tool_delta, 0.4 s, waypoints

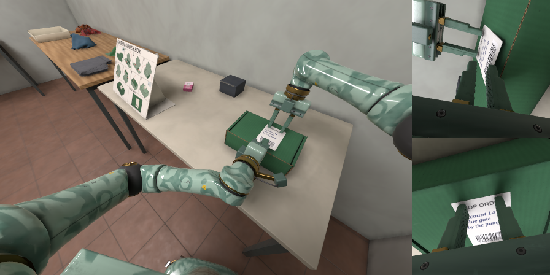R 271 366 384, -17 97 -20, 77 1 -63, 36. L 193 356 291, 63 20 75, -12 98 -17, 14. Base. Head 12 48. Camera 466, 0 74 67, 100 0 0

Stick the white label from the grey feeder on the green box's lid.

R501500505500500500500 L500500472500500500500 B500500500
